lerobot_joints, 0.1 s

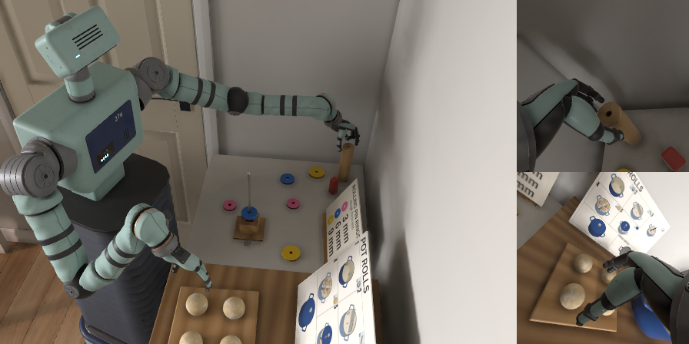R joints 22 15 -9 130 63 -141 76, 427 -189 242, 0 0 -100, 100 0 0, 81, tips 13 -10 103, 18 89 104, 3 90 105. L joints 42 44 2 45 40 -66 62, 607 572 161, 20 -15 -97, -59 -80 0, 39, tips 13 -4 104, 13 -74 105, 5 -36 62. Torso joints 317. Base. Camera 872 -745 1262, -31 66 -69, 90 43 0
{"right_j1.pos": 22.2, "right_j2.pos": 14.8, "right_j3.pos": -8.9, "right_j4.pos": 130.0, "right_j5.pos": 62.7, "right_j6.pos": -140.7, "right_j7.pos": 76.2, "right_grip.pos": 100, "right_thumb_x.pos": 12.6, "right_thumb_y.pos": -10.3, "right_thumb_z.pos": 103.3, "right_index_x.pos": 17.8, "right_index_y.pos": 89.0, "right_index_z.pos": 104.3, "right_middle_x.pos": 3.4, "right_middle_y.pos": 89.6, "right_middle_z.pos": 105.3, "left_j1.pos": 42.4, "left_j2.pos": 43.6, "left_j3.pos": 1.6, "left_j4.pos": 45.1, "left_j5.pos": 40.4, "left_j6.pos": -66.0, "left_j7.pos": 61.7, "left_grip.pos": 48, "left_thumb_x.pos": 12.7, "left_thumb_y.pos": -4.1, "left_thumb_z.pos": 104.4, "left_index_x.pos": 12.8, "left_index_y.pos": -74.4, "left_index_z.pos": 105.4, "left_middle_x.pos": 5.0, "left_middle_y.pos": -36.4, "left_middle_z.pos": 62.3, "t1.pos": 316.9, "forward.pos": 0.0, "left.pos": 0.0, "turn_left.pos": 0.0}

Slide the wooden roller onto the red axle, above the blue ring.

{"right_j1.pos": 22.2, "right_j2.pos": 14.8, "right_j3.pos": -8.9, "right_j4.pos": 130.0, "right_j5.pos": 62.7, "right_j6.pos": -140.7, "right_j7.pos": 76.2, "right_grip.pos": 100, "right_thumb_x.pos": 12.6, "right_thumb_y.pos": -10.3, "right_thumb_z.pos": 103.3, "right_index_x.pos": 17.8, "right_index_y.pos": 89.0, "right_index_z.pos": 104.3, "right_middle_x.pos": 3.4, "right_middle_y.pos": 89.6, "right_middle_z.pos": 105.3, "left_j1.pos": 42.7, "left_j2.pos": 43.2, "left_j3.pos": 1.1, "left_j4.pos": 43.5, "left_j5.pos": 39.7, "left_j6.pos": -64.2, "left_j7.pos": 61.0, "left_grip.pos": 48, "left_thumb_x.pos": 12.8, "left_thumb_y.pos": -4.0, "left_thumb_z.pos": 104.4, "left_index_x.pos": 12.8, "left_index_y.pos": -74.2, "left_index_z.pos": 105.4, "left_middle_x.pos": 5.0, "left_middle_y.pos": -36.3, "left_middle_z.pos": 62.5, "t1.pos": 316.9, "forward.pos": 0.0, "left.pos": 0.1, "turn_left.pos": 0.0}
